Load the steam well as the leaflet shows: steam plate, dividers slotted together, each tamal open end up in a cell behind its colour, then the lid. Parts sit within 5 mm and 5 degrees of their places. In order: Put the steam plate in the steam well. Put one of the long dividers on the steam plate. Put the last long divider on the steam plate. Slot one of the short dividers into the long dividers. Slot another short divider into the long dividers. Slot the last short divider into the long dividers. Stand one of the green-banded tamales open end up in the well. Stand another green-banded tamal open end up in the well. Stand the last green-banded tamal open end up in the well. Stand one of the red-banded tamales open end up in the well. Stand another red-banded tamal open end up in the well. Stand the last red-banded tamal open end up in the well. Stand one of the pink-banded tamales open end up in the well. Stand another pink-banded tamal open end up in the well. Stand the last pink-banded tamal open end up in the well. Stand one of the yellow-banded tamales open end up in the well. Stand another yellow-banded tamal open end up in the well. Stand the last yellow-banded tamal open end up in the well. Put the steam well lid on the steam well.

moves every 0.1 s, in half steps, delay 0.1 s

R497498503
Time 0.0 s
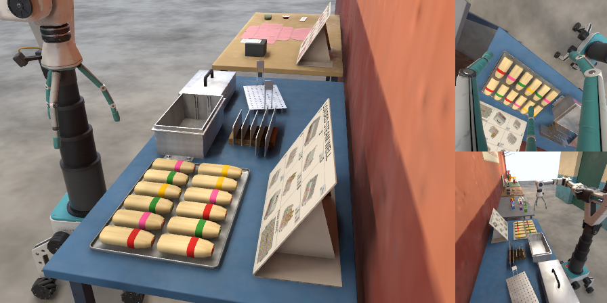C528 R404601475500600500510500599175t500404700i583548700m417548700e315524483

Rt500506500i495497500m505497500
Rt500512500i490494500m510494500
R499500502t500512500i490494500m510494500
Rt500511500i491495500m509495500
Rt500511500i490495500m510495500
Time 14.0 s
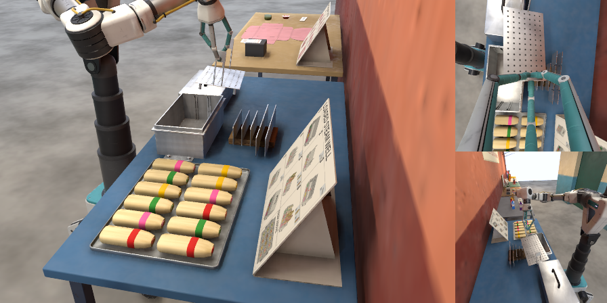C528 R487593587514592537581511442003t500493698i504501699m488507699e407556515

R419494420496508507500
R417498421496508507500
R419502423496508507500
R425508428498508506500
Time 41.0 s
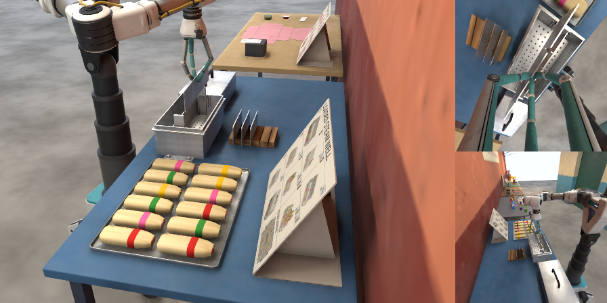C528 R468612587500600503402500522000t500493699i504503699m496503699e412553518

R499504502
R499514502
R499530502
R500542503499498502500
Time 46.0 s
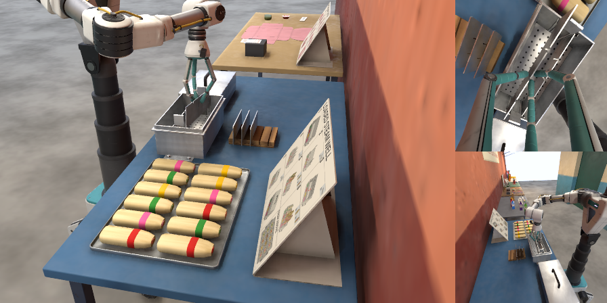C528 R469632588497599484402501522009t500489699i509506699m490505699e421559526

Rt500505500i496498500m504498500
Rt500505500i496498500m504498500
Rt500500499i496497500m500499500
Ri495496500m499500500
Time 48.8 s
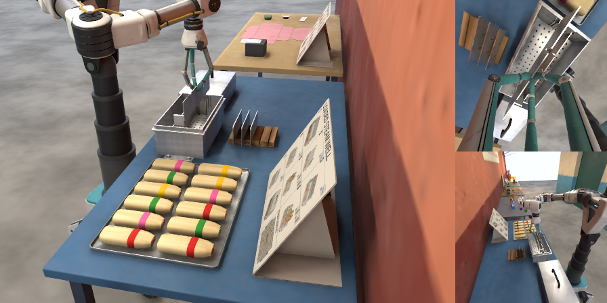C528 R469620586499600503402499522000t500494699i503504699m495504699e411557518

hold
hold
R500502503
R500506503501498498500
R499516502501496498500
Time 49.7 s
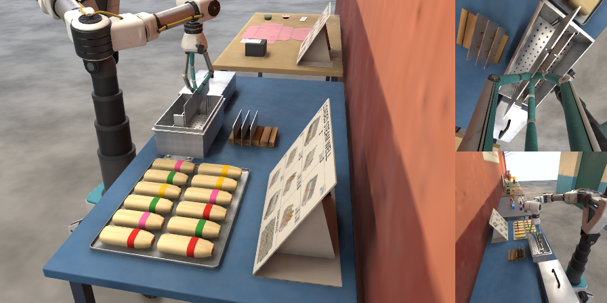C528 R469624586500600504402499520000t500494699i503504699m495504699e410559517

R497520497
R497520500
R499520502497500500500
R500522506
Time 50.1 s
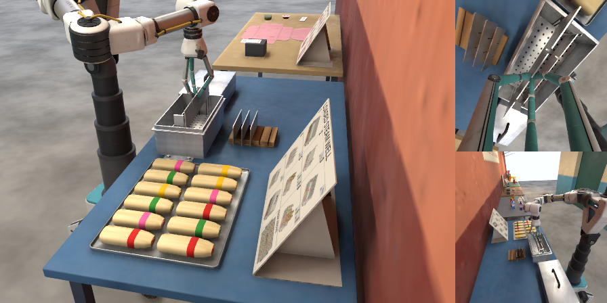C528 R469627586501600504402500520000t500494699i503504699m495504699e409560517

R500524506494500500500
R499532507
R499538507496500502500
R499548504t501517493i483489491
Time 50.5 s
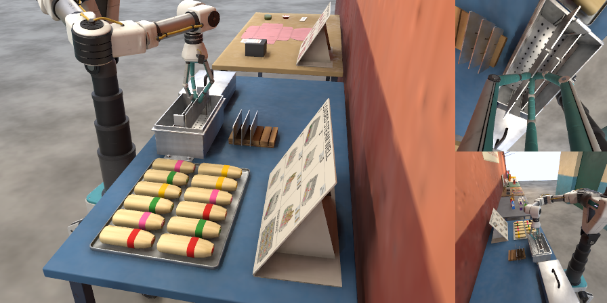C528 R469632586500600502402500520000t500494699i503504699m495504699e410562518

R500552503
R499552502
R499546502
R497534503
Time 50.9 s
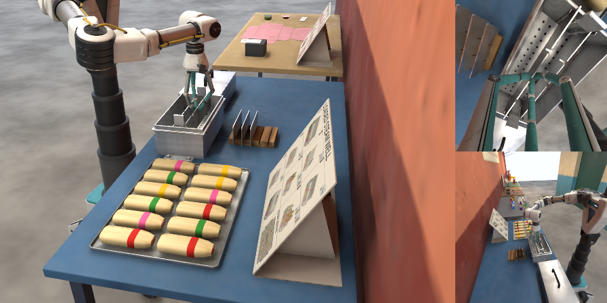C528 R469641586499600501402499520000t500494699i503504699m495504699e410566520

R497522503
hold
R500502503
hold
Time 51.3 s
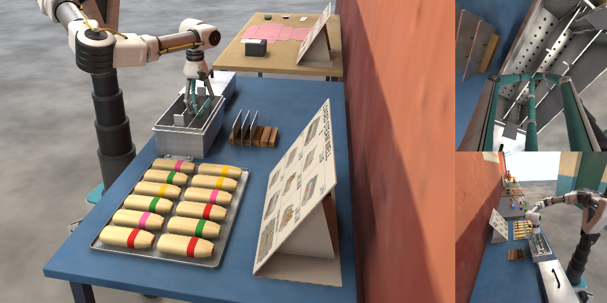C528 R469646586500600501402499520000t500494699i504504699m495504699e409568520

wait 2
Rt501512495i487491493m514490493
R497498503t500504498i495497498m505497498
R497496503t500499500i501500500m499500500
Rt500499500i501500500m499501500
Rt500499500i501501500m499501500
R500496503t500498500i502501500m498501500
R500486503t500495500i507503500m495502500
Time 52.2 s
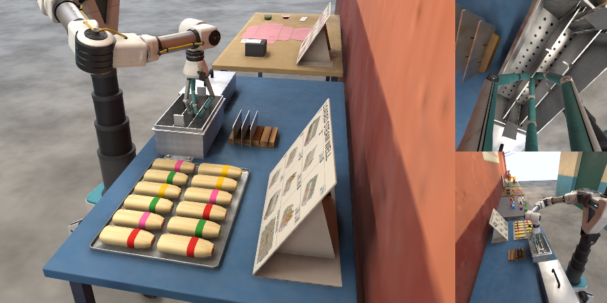C528 R469645586500600501402500520004t500492699i505506700m493506699e409568520

R500472503t500492500i509503500m494502500
R503456503t500494500i506502500m495502500
R509446502t500497501m497501500
R531446500
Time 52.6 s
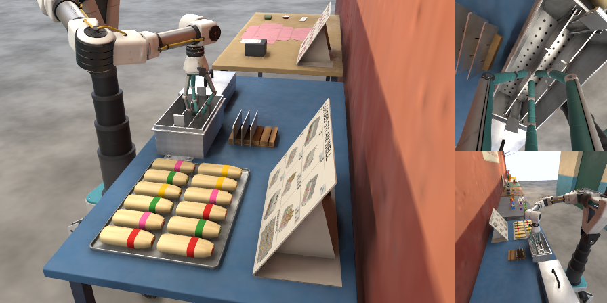C528 R469641586500600501402500520019t500484699i514509700m487508699e410567520

R558452500
R586468497
R608480497498502499500
R619494496498502499500
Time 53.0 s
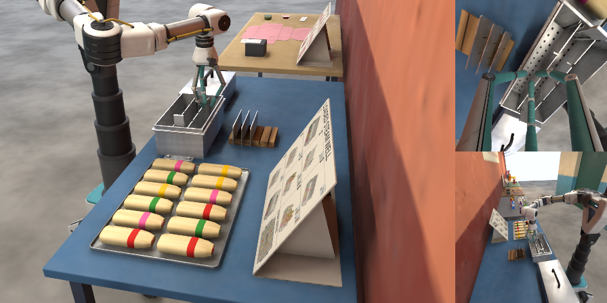C528 R482634585499600501402499520020t500483700i514509700m486508699e417563524

R623502497
R625512496498502499500
R622518496
R612528496
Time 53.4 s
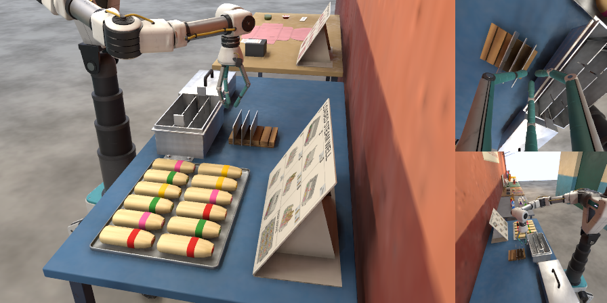C528 R500635585499600501402499521020t500483700i514509700m486508699e426562532

R599534495
R571534497498502496500
R544530498
R518520500
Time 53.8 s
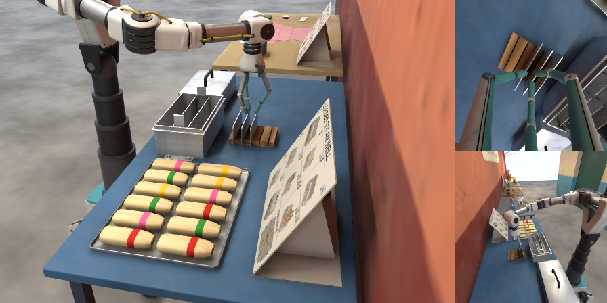C528 R517641583499600500402499522020t500483700i514509700m486508699e437563544

hold
hold
hold
hold
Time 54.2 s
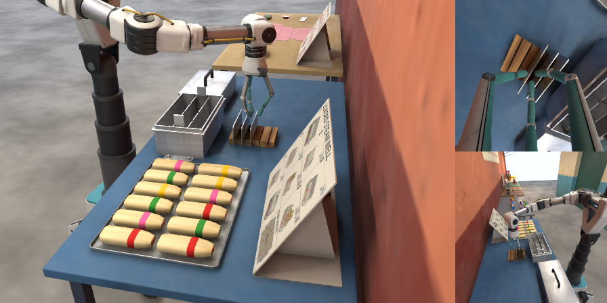C528 R518643583500600500402500522020t500483700i514509700m486508699e437563545

R497508503
R497518503
R497532503499500502500
R499538502
R497536503
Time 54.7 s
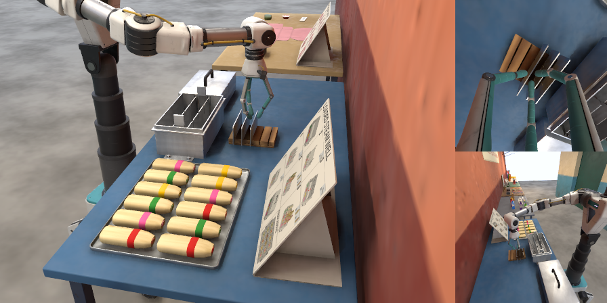C528 R517645583500600500402500522020t500483700i514509700m486508699e437564545

R499526502
R497514503
hold
hold
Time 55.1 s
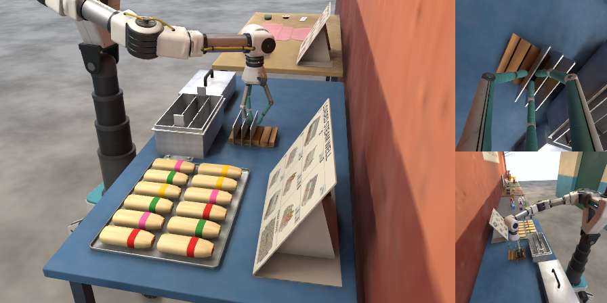C528 R517651583500600500402500522020t500483700i514509700m486508699e437567547

Rt500503500i498498500m502499500
Rt500506500i496497500m504497500
Rt500506500i496497500
Rt500506500i496497500m504497500
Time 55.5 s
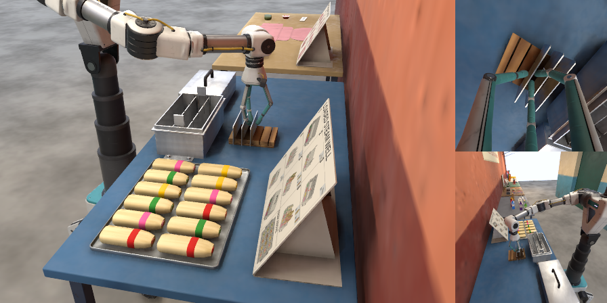C528 R517651583500600500402500522012t500488700i511507700m489507699e437567547

Rt500506500i496497500m504498500
Rt500506500i496497500m504498500
Rt500500499i495497500m499500500
Ri495496499m499500500
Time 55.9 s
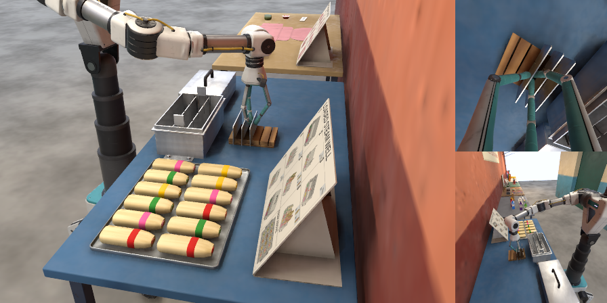C528 R517651583500600500402500522005t500493700i508505700m492505700e437567547

Rt500507498i496497498m505496498
Rt500515496i489493495m513492495
Rt500519493i483489490m519489491
Rt500519492i480486489m519487490
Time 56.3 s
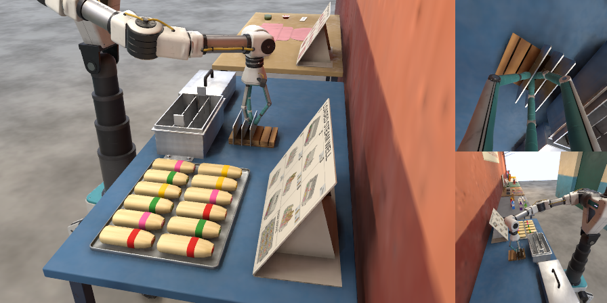C528 R517651583500600500402500522001t500494700i505505700m494505699e437567547

hold
Rt500517493i482485490
Ri483486490
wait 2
R499482502
R499462502
R496428502500498500500
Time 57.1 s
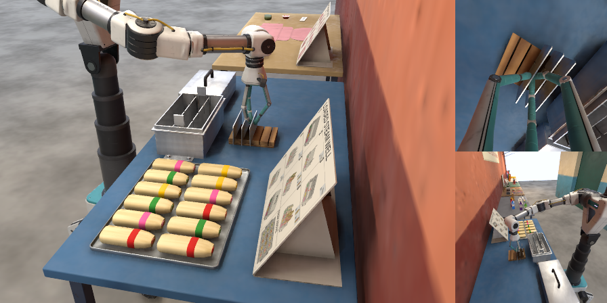C528 R517650583500600500402500522000t500495699i504505699m495505699e437566546

R489402501500492500500i483485491m517486491
R471394497499480502500
R454404492500466503500
R442424490500456503500
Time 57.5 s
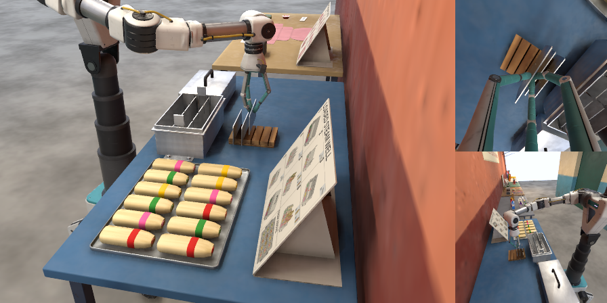C528 R516637583500600500402500518000t500495699i504504699m495504698e436561543

R438442489500452503500
R435458489499450504500
R435466489500450506500t500518493i484484491
R435472489500450506500
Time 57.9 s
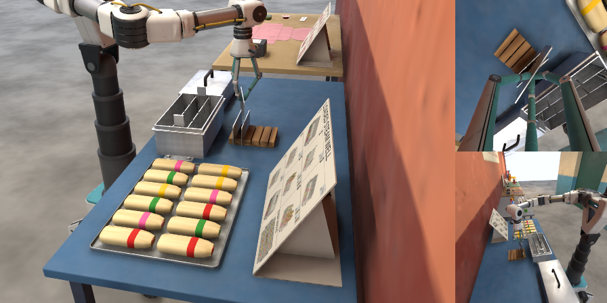C528 R506627581499600499400499491000t500495699i504504699m495504698e431556534

R438476489502450504500
R437480488502450504500
R435484489502452504500
R435486489502452504500
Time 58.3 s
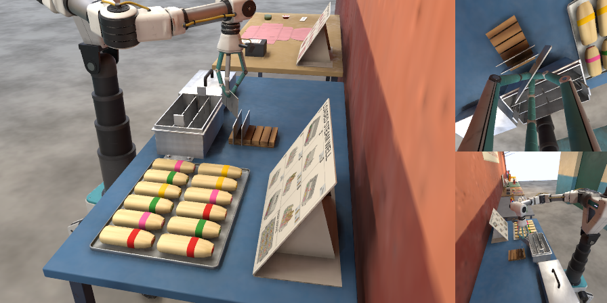C528 R495623579497600499407497463000t500495699i504504699m495504698e425554528

R435488489502450504500
R435490489502450504500
R435490489502450504500
R435492489502450504500
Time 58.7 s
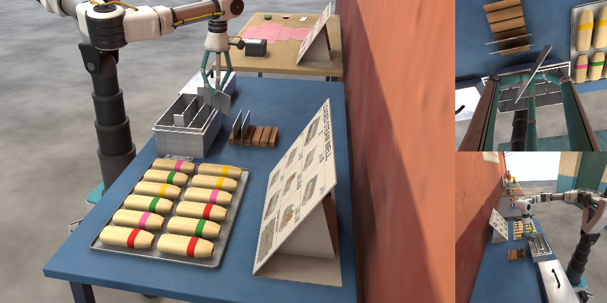C528 R483621576496600499424496435000t500495699i504504699m495504698e416553521

R435494489502450504500
R435496489502450504500
R435496489502452504500
R437496491503452505500t501519492i485484491m516486492
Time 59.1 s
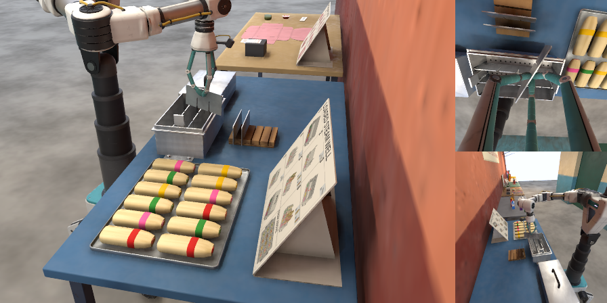C528 R474620574494600499443496418000t500495699i504504699m495504698e411553517

R438496489503452505500
R444498492502456504500
R453498494502462504500
R469498497
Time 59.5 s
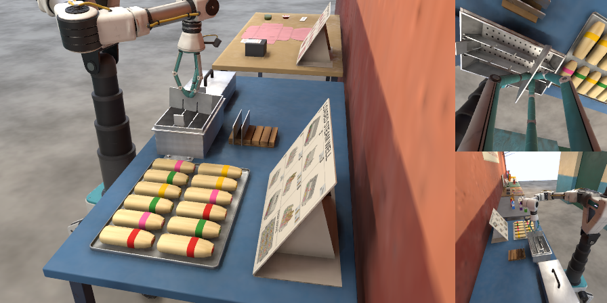C528 R462620572492600498471496404000t500495699i504504699m495504699e403552512

R484498500500488503500
Rt500518493i481487490m518488491
hold
hold
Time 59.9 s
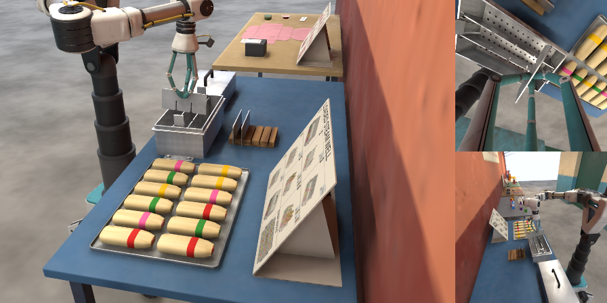C528 R459620571491600498479496402000t500495699i504505699m495505699e402552512

R499510502504502498500
R500522500510502498500
R500530500510500498500
R503526500507500498500
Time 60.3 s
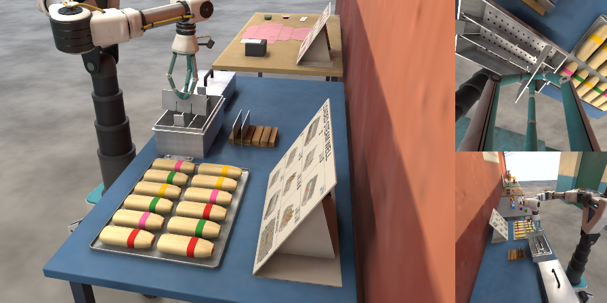C528 R459622571492600500478498402000t500495699i504505699m495505699e400553511

R504522501
R503520503
R499520504500500494500
R496520505499500492500
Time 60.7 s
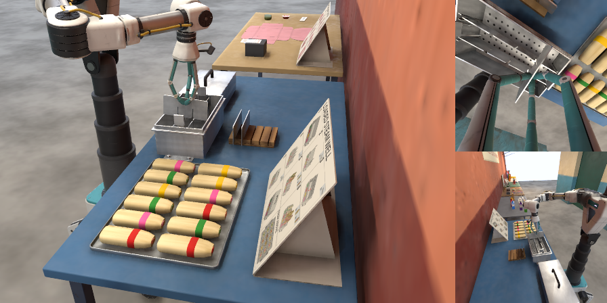C528 R460627571492600503478501402000t500495699i504505699m495505699e399556511

R492522503498500490500
R490524505498500490500
R493530505498500490500
R493538505498500493500e481508494
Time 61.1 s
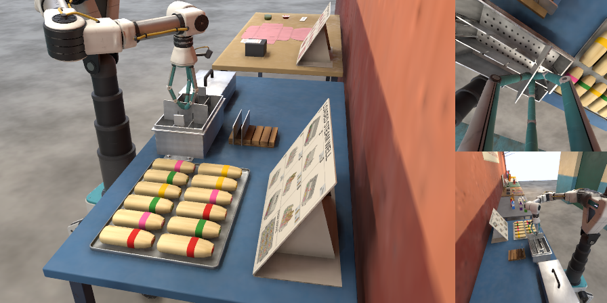C528 R460630571497600502478502402000t500495699i504505699m495505699e396557510

R495548503
R497554503
R500554503
R500548503
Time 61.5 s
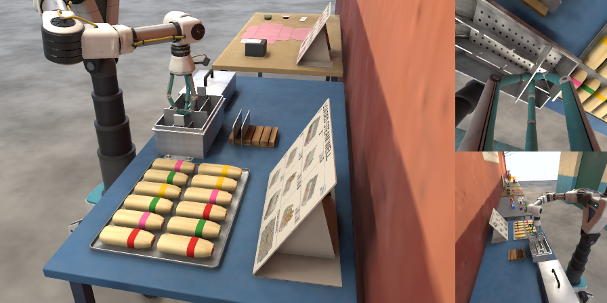C528 R459638571500600501478501402000t500495699i504505699m495505699e395559510

R499534502i482486490m518487491
R497520503
R499508502
hold
